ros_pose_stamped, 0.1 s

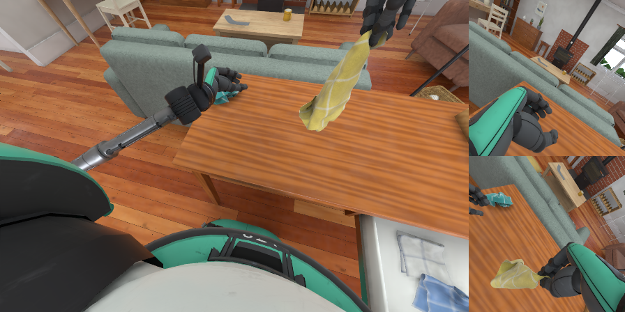R 500 -132 1129, -20 -16 -97, 94 24 -23, 0, tips 13 41 124, 24 48 125, 4 51 126, -13 47 121, -28 49 109. L 536 122 973, 58 -70 -42, -77 -64 1, 30, tips 15 -24 124, 21 -69 126, 4 -69 125, -12 -70 122, -28 -72 109. Base. Head 15 54. Camera 122 19 1278, 46 15 -87, 26 -97 -3
right_pose: {position: {x: 0.5002, y: -0.1316, z: 1.1293}, orientation: {x: -0.605, y: -0.786, z: 0.126, w: 0.030}}
right_gripper: {position: 0.0000}
right_thumb: {thumb_x: 0.0130, thumb_y: 0.0406, thumb_z: 0.1245}
right_index: {index_x: 0.0238, index_y: 0.0485, index_z: 0.1251}
right_middle: {middle_x: 0.0045, middle_y: 0.0515, middle_z: 0.1258}
right_ring: {ring_x: -0.0125, ring_y: 0.0466, ring_z: 0.1212}
right_little: {little_x: -0.0279, little_y: 0.0487, little_z: 0.1091}
left_pose: {position: {x: 0.5359, y: 0.1217, z: 0.9731}, orientation: {x: 0.762, y: -0.357, z: 0.487, w: 0.234}}
left_gripper: {position: 0.0299}
left_thumb: {thumb_x: 0.0151, thumb_y: -0.0242, thumb_z: 0.1243}
left_index: {index_x: 0.0211, index_y: -0.0688, index_z: 0.1258}
left_middle: {middle_x: 0.0038, middle_y: -0.0694, middle_z: 0.1253}
left_ring: {ring_x: -0.0123, ring_y: -0.0699, ring_z: 0.1216}
left_little: {little_x: -0.0279, little_y: -0.0718, little_z: 0.1092}
base: {forward: 0.0000, left: 0.0000, turn_left: 0.000}
head: {pan: 0.263, tilt: 0.942}

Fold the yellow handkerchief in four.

right_pose: {position: {x: 0.5031, y: -0.1353, z: 1.1373}, orientation: {x: -0.610, y: -0.791, z: 0.058, w: 0.005}}
right_thumb: {thumb_x: 0.0173, thumb_y: 0.0588, thumb_z: 0.1176}
right_index: {index_x: 0.0203, index_y: 0.0378, index_z: 0.1208}
right_middle: {middle_x: 0.0047, middle_y: 0.0458, middle_z: 0.1230}
right_ring: {ring_x: -0.0125, ring_y: 0.0465, ring_z: 0.1212}
right_little: {little_x: -0.0279, little_y: 0.0494, little_z: 0.1091}
left_pose: {position: {x: 0.5358, y: 0.1217, z: 0.9732}, orientation: {x: 0.762, y: -0.357, z: 0.487, w: 0.234}}
left_gripper: {position: 0.0300}
left_thumb: {thumb_x: 0.0152, thumb_y: -0.0233, thumb_z: 0.1241}
left_index: {index_x: 0.0211, index_y: -0.0689, index_z: 0.1258}
left_middle: {middle_x: 0.0039, middle_y: -0.0699, middle_z: 0.1253}
left_ring: {ring_x: -0.0128, ring_y: -0.0698, ring_z: 0.1220}
left_little: {little_x: -0.0281, little_y: -0.0711, little_z: 0.1094}
base: {forward: 0.0002, left: 0.0000, turn_left: 0.000}
